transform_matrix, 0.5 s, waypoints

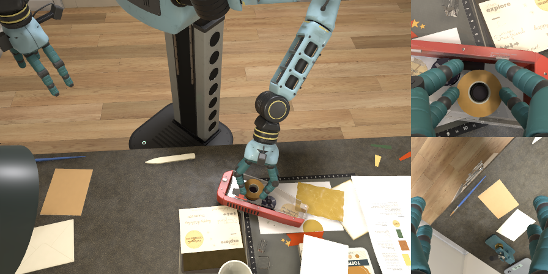R 465 92 312, 0 0 -100, 0 100 0, 112, tips 19 -66 131, 19 66 131, -19 66 131, -19 -66 131. L 260 560 51, 54 27 -80, 46 -89 0, 33, tips 19 24 131, 19 -25 131, -19 -31 132, -19 31 132. Camera 643 733 829, -44 -39 -81, -66 75 0
right matrix: -1.000 -0.001 -0.003 0.465 -0.001 1.000 -0.002 0.092 0.003 -0.002 -1.000 0.312; gripper: 0.112; thumb: 0.019 -0.066 0.131; index: 0.019 0.066 0.131; middle: -0.019 0.066 0.131; ring: -0.019 -0.066 0.131
left matrix: 0.708 0.457 0.538 0.260 0.366 -0.890 0.273 0.560 0.604 0.004 -0.797 0.051; gripper: 0.033; thumb: 0.019 0.024 0.131; index: 0.019 -0.025 0.131; middle: -0.019 -0.031 0.132; ring: -0.019 0.031 0.132

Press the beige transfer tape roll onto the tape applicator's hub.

right matrix: -1.000 -0.001 -0.002 0.465 -0.001 1.000 -0.001 0.092 0.002 -0.001 -1.000 0.312
left matrix: 0.709 0.457 0.537 0.259 0.366 -0.889 0.274 0.559 0.602 0.002 -0.798 0.032; middle: -0.019 0.012 0.113; ring: -0.019 -0.013 0.113
